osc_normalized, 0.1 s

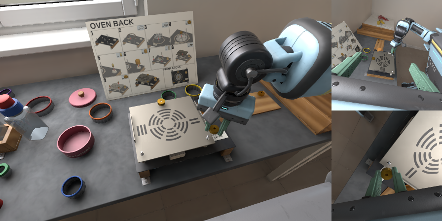R 404 -209 931, 0 0 -100, 63 78 0, 24. L 499 209 1220, 0 -95 -33, -100 0 0, 110. Base. Head -14 49. Camera 198 -19 1285, 64 -16 -75, -25 -97 0

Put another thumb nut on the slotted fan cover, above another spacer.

[-0.006, 0.034, -0.025, 0.003, 0.012, 0.002, 1.00, 0.000, 0.000, 0.000, 0.000, 0.000, 0.000, -1.00, 0.000, 0.000, 0.000, 0.000, 0.000]
